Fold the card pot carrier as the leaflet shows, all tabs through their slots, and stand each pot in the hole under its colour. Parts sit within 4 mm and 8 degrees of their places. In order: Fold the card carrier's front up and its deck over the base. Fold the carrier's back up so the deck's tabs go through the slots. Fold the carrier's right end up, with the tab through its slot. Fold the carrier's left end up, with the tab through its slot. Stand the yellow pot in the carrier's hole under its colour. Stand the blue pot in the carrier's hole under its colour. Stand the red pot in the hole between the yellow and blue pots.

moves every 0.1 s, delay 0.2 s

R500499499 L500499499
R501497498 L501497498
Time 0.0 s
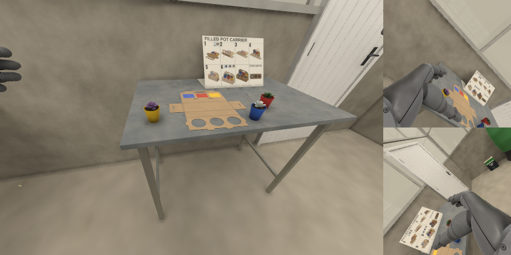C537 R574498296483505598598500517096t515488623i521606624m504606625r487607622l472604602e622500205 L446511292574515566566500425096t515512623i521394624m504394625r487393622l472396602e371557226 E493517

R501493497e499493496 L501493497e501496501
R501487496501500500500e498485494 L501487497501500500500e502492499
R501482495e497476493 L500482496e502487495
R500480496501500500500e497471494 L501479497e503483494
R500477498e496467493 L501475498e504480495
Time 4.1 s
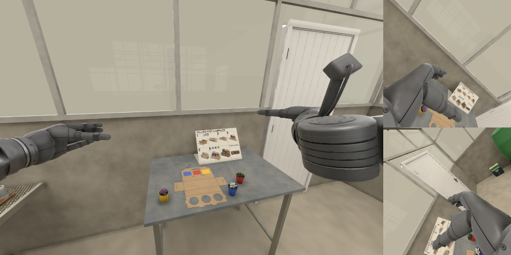C517 R568517342482504598598500518096t515488623i521606624m504606625r487607622l472604602e609499244 L440530337574514566567500426096t515512623i521394624m504394625r487393622l472396602e379586264 E493517

B508480517
B512472524
B515465529
B519458535
B522452540
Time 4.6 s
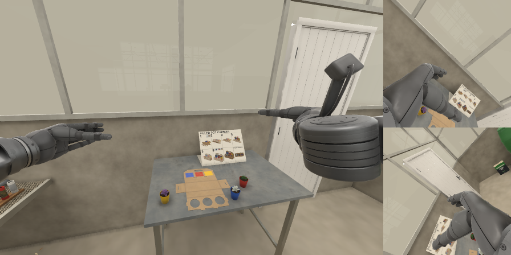C517 R569517343482504598598500518096t515488623i521606624m504606625r487607622l472604602e610500245 L441530337574514566567500426096t515512623i521394624m504394625r487393622l472396602e380585265 E493517

B525447546
R500500503499500500500 B526443549
B528439552
B530436554
B531436555
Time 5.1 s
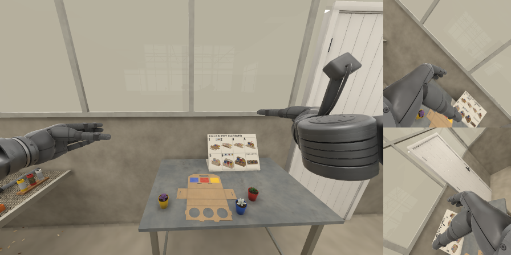C517 R568517343482505598598500518096t515488623i521606624m504606625r487607622l472604602e607499241 L440530337574514566567500426096t515512623i521394624m504394625r487393622l472396602e377586265 E493517

B531435556
B530436555
B530436555
B528439553
B526443549
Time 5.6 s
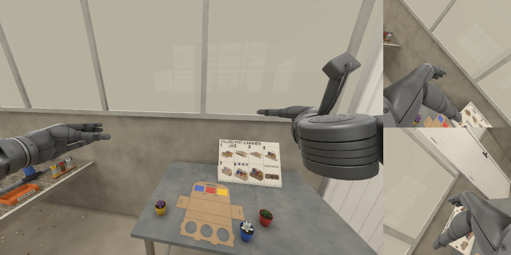C517 R568517343482505598598500518096t515488623i521606624m504606625r487607622l472604602e605499240 L440530337574514566567500426096t515512623i521394624m504394625r487393622l472396602e376586265 E493517

B524447545
B522453540
B519459535
B516465530
B512472524
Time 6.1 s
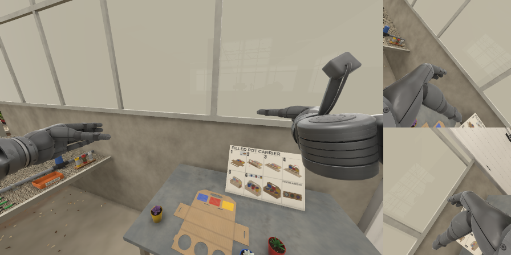C517 R568517343482505598598500518096t515488623i521606624m504606625r487607622l472604602e607499244 L440530337573515566567500426096t515512623i521394624m504394625r487393622l472396602e378586263 E493517

B508480517
B505488510
hold
hold
hold
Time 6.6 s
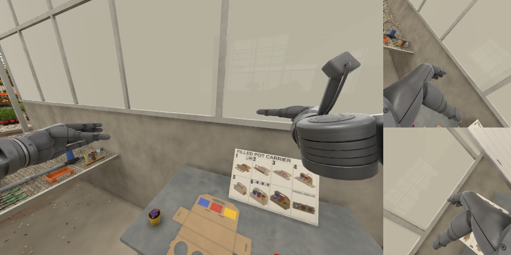C517 R568517343482505598598500518096t515488623i521606624m504606625r487607622l472604602e607499244 L440530337573515566567500426096t515512623i521394624m504394625r487393622l472396602e378586263 E493517

hold
hold
hold
hold
hold
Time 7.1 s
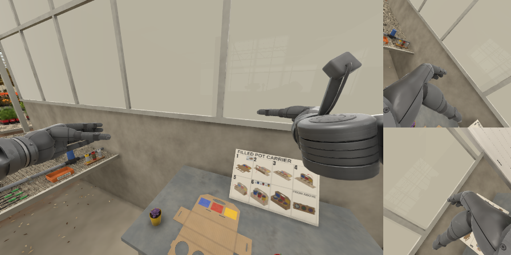C517 R568517343482505598598500518096t515488623i521606624m504606625r487607622l472604602e609499244 L440530337574514566567500426096t515512623i521394624m504394625r487393622l472396602e379586264 E493517

hold
hold
E496512
E486539
E474572
E465598
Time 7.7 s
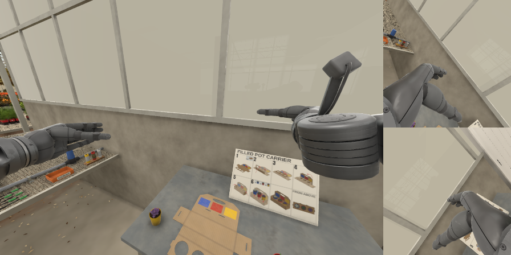C518 R567516343481505598598500519096t515488623i521606624m504606625r487607622l472604602e609499245 L439530337573514567567500426096t515512623i521394624m504394625r487393622l472396602e379585263 E492518

E462605
E467590
E479559
hold
hold
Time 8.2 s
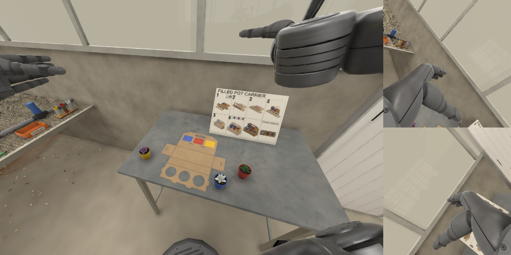C545 R547506355465505594594500535096t515488623i521606624m504606625r487607622l472604602e604489265 L422520327561514578579500439096t515512623i521394624m504394625r487393622l472396602e375575244 E483545

hold
hold
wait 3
Li499500500m500507500r500502500
Li497500500m500533494r500520501l501508504
Li495500500m501555473r501551487l503537506
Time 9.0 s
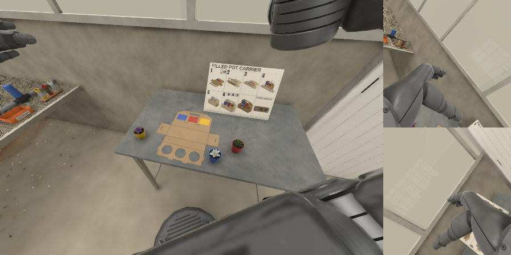C549 R544505357463505593593500537096t515488623i521606624m504606625r487607622l472604602e603488268 L420518326559514579580500440096t515512623i521394624m504394625r487393622l472396602e374574242 E481549

Lm502549457r502561457l507561486
Li497500500m502526462r502540448l506552460
Lr502513464l504525456
Lm500502493r501501488l500503472
Lm500500494r500500498l500500492
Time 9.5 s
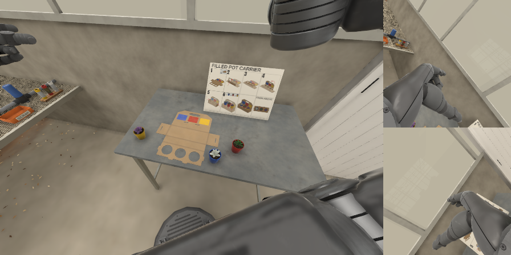C549 R544505357463505593593500537096t515488623i521606624m504606625r487607622l472604602e603488268 L420518326559514579580500440072t515512623i516395624m506456581r490460575l479462578e374574242 E481549

Lr500500498l501500498
Ri499500500m500493500r500499500 Lr500499497l501500498
Ri497500500m500467494r500480501l501492504 Lr500500498
Ri495500500m501445473r501448487l503463506 Lr500500498
Rm502451457r502438457l507439486 Ll500499499
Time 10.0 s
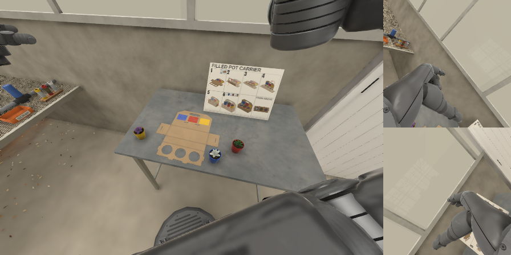C549 R544505357463505593593500537096t515488623i520606624m504601625r487605622l472604602e603488268 L420518326559514579580500440072t515512623i515395624m506456574r490460568l479462561e374574242 E481549

Ri497500500m502474462r502460448l506448460
Rr502488463l504475456
Rm500497492r501499488l500497472
Rm500500494r500500498l500500492
Rm500500496r500500498l501500498
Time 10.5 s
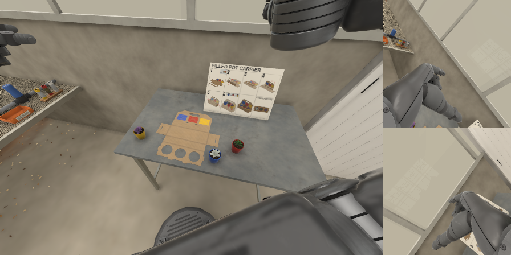C549 R544505357463505593593500537071t515488623i515605624m506544579r490540570l479538566e603488268 L420518326559514579580500440072t515512623i515395624m506456574r490460566l479461559e374574242 E481549

R501501501499500500500r500500498l501500498
R501504501498500501500r500500498
R502509502495499503500r500500498
R503515503492498505500l500501499
R504519504490498506500e509507502
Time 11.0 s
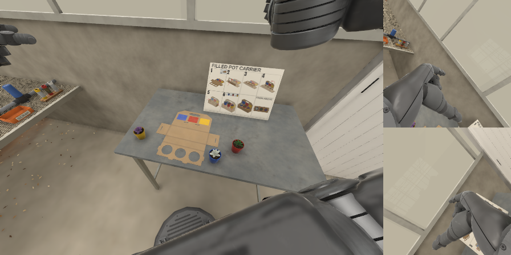C549 R544506357463506593593502537072t515488623i515605624m506543574r490540567l479538560e604488268 L420518326559514579580500440072t515512623i515395624m506456574r490460566l479461559e374574242 E481549

R504524504488497507500e509507501
R502528503485496509500e511510502
R500532501483495512500e514514504
R498535499481495514500e515516505
R494537496480493516500e516518505
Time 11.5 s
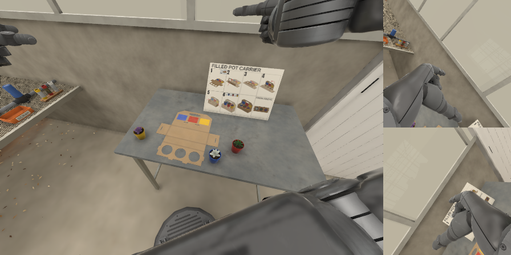C549 R545519358456521587589523540072t515488623i515605624m506543574r490540566l479539559e610494270 L420518326559514579580500440072t515512623i515395624m506456574r490460566l479461559e374574242 E481549

R490537493479492519500e518521505
R485535490478491522500e519523506
R480532487478490525500e519525507
R475526484478489528500e519528507
R472519481478489531500e518531507
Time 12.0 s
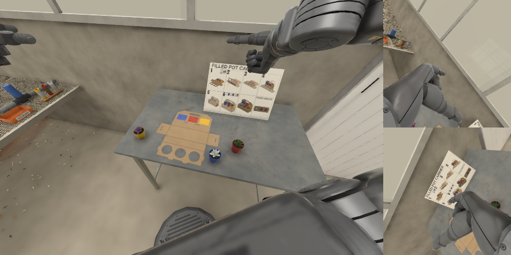C549 R539539354435531570568565534072t515488623i515605624m506543574r490540566l479539559e619505273 L420518326559514579580500440072t515512623i515395624m506456574r490460566l479461559e374574242 E481549

R470510481478489534500e518534508
R470500481479490537500e517536508
R472490483480492540500e515539509
R476481488480494542500e514541509
R482474494480496543500e512543510
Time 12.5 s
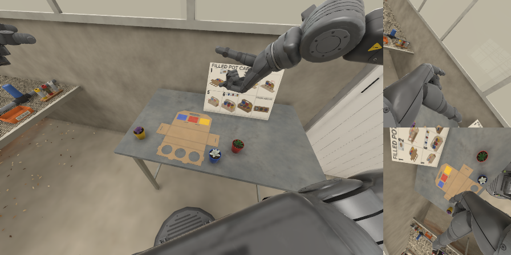C549 R523544343412505547511599509072t515488623i515605624m506543574r490540566l479539559e628522277 L420518326559514579580500440072t515512623i515395624m506456574r490460566l479461559e374574242 E481549

R490470501480499544500e509545510
R499468509479502545500e506546510
R507472518478505543500e504547510
R514478526476507541500e501547510
R519489532473509539500e497549511
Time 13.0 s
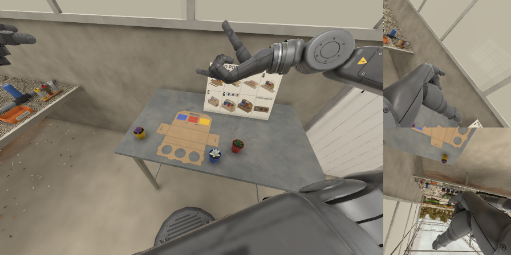C549 R518528344428456554437574476072t515488623i515605624m506543574r490540566l479539559e632544282 L420518326559514579580500440072t515512623i515395624m506456574r490460566l479461559e374574242 E481549

R522500536471511536500e494549510
R521515538468511533500e492547509
R518528537466510529500e490544508
R512541533464509524500e487543508
R504551526463506519500e484542507
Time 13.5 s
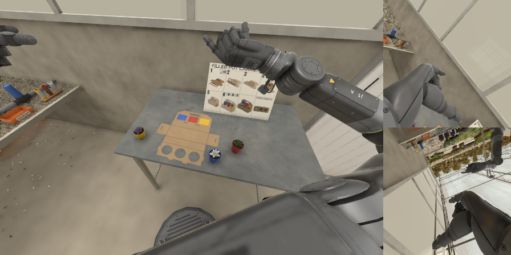C549 R529526361468456584405510470072t515488623i515605624m506543574r490540566l479539559e630564286 L420519326559514579580500440072t515512623i515395624m506456574r490460566l479461559e374574242 E481549

R495557518463503516500e482540507
R486561509462500513500e482537506
R479566501461498511500e478536507
R474571497460497508500e474537507
R474579501459499504500e468537510
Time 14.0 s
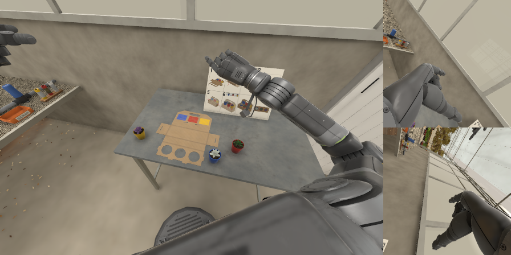C549 R531556374484512598408462490072t515488623i515605624m506543574r490540566l479539559e621585290 L420518326559514579580500440072t515512623i515395624m506456574r490460566l479461559e374574242 E481549

R475581506460502501500e464533514
R474577504463503498500e463528515
R471571496465501496500e463523515
R469563487468499495500e463519514
R469554481472498494500e465516512
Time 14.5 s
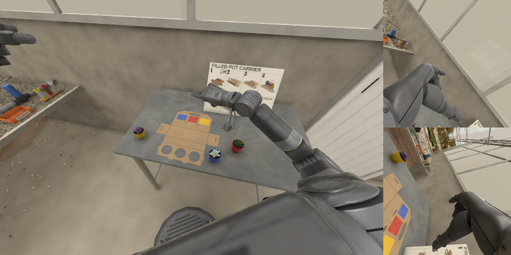C549 R516602373483577562411461523072t515488623i515605624m506543574r490540566l479539559e601605297 L420518326559514580580500440072t515512623i515395624m506456574r490460566l479461559e374574242 E481549

R471545478476497493500e467513511
R473537477479496493500e469510510
R476529477482496493500e472507508
R480522479485496494500e476505507
R484517481488497494500
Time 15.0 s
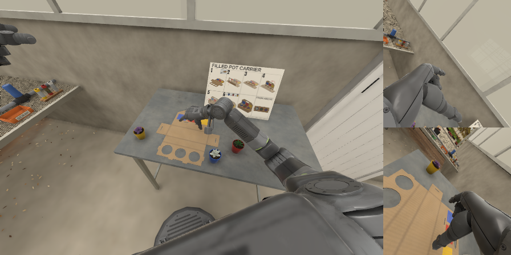C549 R501629361491598520406485531072t515488623i515605624m506543574r490540566l479539559e584612302 L420518326559514579580500440072t515512623i515395624m506456574r490460566l479461559e374574242 E481549

R487513483490497495500
R491509487493498497500
R495505492496499498500
R498502496498499499500
hold
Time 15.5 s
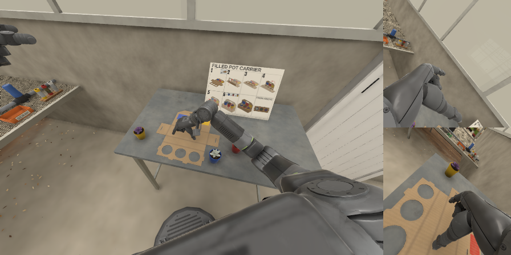C549 R494637352499600501404499528072t515488623i515605624m506543574r490540566l479539559e577613304 L420518326559514579580500440072t515512623i515395624m506456574r490460566l479461559e375574242 E481549

R501499500
hold
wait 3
R502498499
hold
hold
